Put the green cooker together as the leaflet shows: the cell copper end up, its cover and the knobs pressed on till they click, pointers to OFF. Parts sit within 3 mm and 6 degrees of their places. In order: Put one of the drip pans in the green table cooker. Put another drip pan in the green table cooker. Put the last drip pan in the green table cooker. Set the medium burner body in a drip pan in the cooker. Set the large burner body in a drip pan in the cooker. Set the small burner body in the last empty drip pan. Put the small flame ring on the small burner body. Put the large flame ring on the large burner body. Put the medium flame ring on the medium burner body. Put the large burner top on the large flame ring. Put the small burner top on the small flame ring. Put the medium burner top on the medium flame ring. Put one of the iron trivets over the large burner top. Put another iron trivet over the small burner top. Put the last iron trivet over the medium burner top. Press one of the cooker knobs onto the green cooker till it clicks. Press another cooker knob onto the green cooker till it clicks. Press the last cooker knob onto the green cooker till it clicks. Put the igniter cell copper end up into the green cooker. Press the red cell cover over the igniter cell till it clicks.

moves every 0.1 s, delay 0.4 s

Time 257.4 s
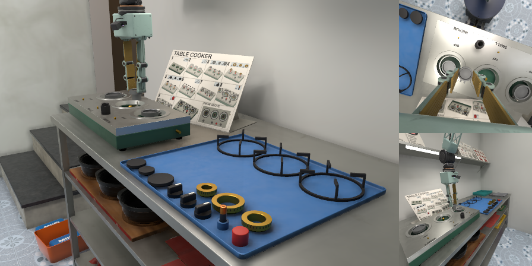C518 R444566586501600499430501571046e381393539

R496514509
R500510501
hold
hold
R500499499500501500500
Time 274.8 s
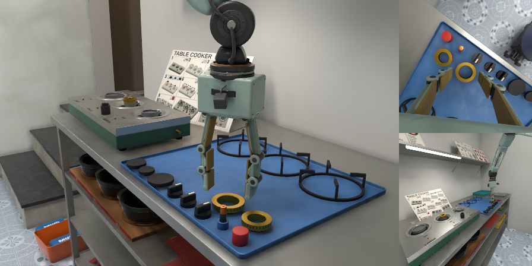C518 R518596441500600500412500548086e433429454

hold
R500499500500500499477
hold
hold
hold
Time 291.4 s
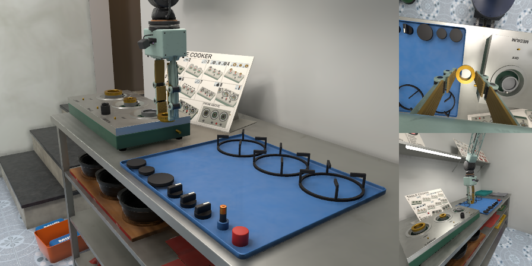C518 R475576535501600499445501584061e405400510

R478497546
R482499539
R489505525
R495510512
R499508503
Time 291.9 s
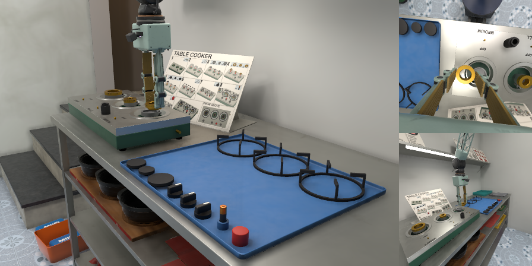C518 R462573561501600499446501584061e396397525

hold
hold
hold
R500505500
R500509500
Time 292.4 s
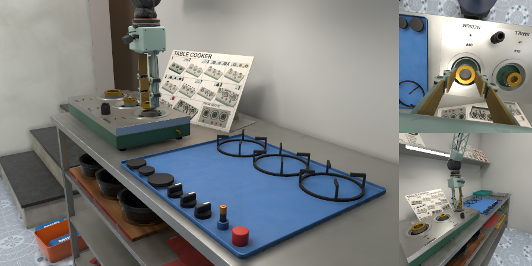C518 R458576570500600500446500584061e394399532

R500512501
R500509500
R500505500
hold
hold
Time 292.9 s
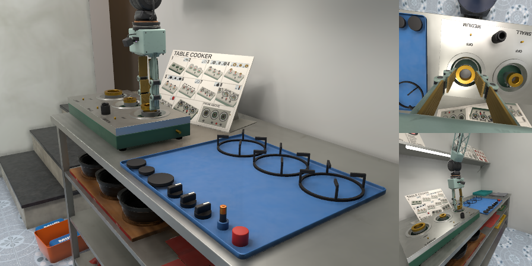C518 R458579571500600500446500584061e396401533

R500501500500500500513
hold
hold
hold
hold
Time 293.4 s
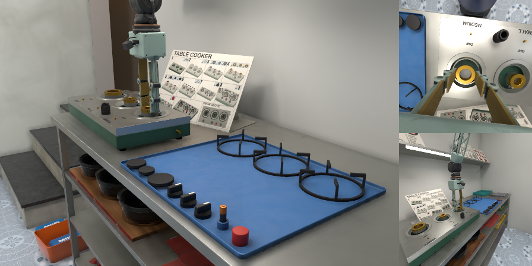C518 R458580570500600500446500584062e396402534

hold
R500490499
R501480496
R503475481500501500500
R507480465500502500500
R510489452500503501500
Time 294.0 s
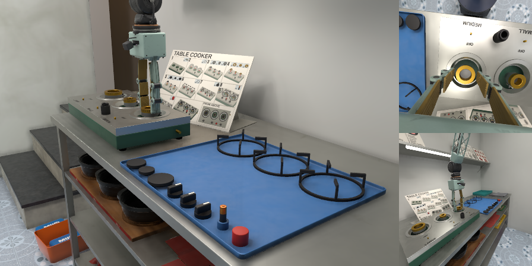C518 R458580570500600500446500584074e397402534

R510497448500505501500
R511504447500506501500
R511506446499507500500
R510509446499507500500
R510511446498508500500
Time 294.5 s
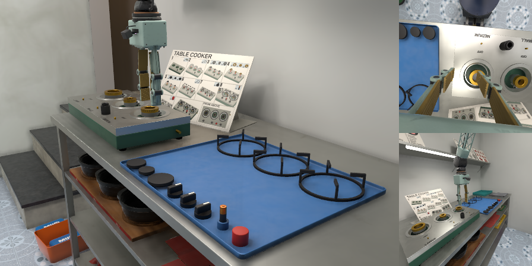C518 R461571555500600501448499586074e394395523

R510511446498508500500
R510512448498508500500
R510512447498508500500
R511513447498508500500
R510514447499508499500
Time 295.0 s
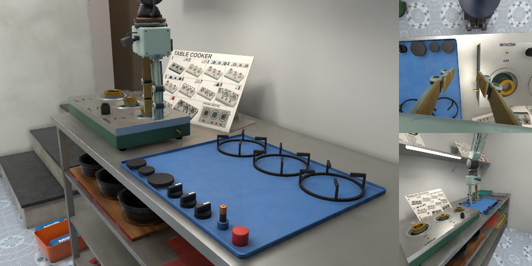C518 R468576524500600502462498592074e402395504

R510515448499507499500
R510516448498506499500
R511517450498505500500
R509519454498504500500
R508520459498503499500
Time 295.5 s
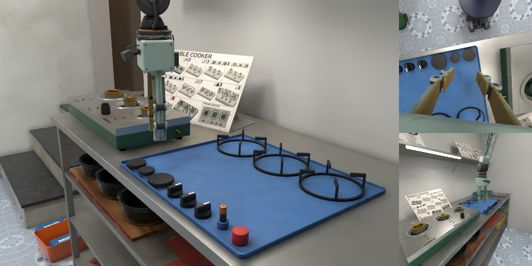C518 R472582499499600502474498597074e408398491

R505519472
R503516484
R502509495
R500503499
hold
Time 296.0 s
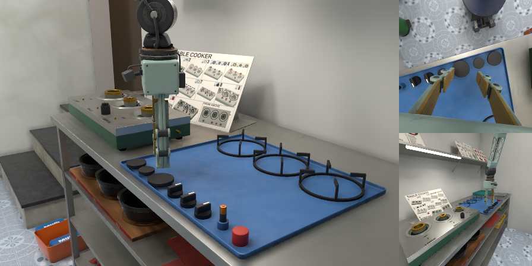C518 R477591475499600502482498598074e416405475

hold
R500507500
R500515500
R500518500
R500514500
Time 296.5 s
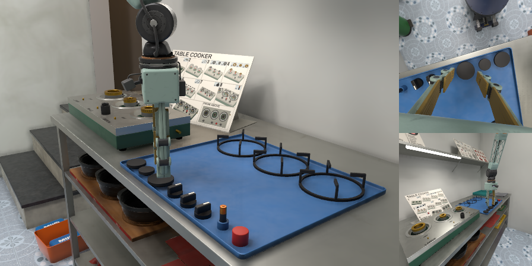C518 R478595473500600501481499598074e419408473

R500508500
hold
hold
R500499500500500500483
hold
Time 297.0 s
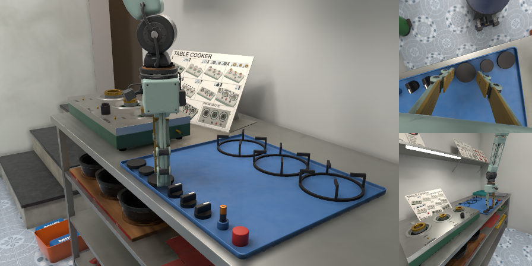C518 R478602473500600501481499598074e423413473

hold
hold
hold
hold
R500489500
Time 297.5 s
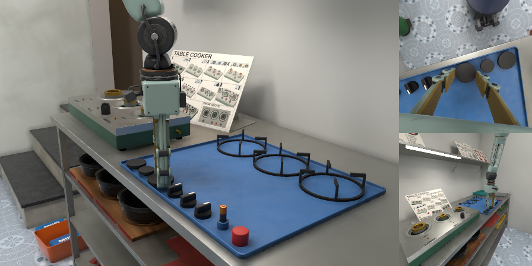C518 R478602473500600501481499598067e423413473

R499478502
R495465511
R492461522
R487463534
R484470544
R482479550500501501500
